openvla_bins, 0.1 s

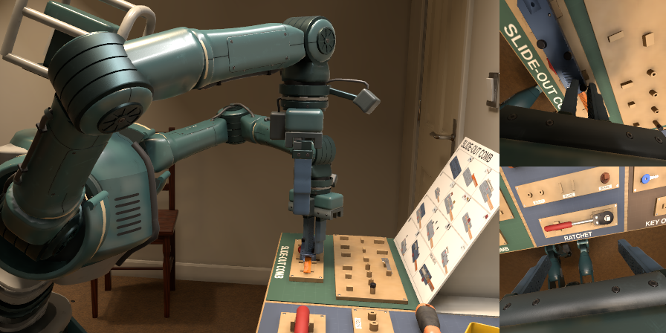R 71 39 822, -2 98 17, -8 17 -98, 110. L 138 172 1276, -1 98 18, 73 13 -67, 16. Base. Camera 432, 2 -98 -18

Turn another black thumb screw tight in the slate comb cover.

128 128 128 128 128 128 255 128 128 128 129 84 120 37 128 128 128
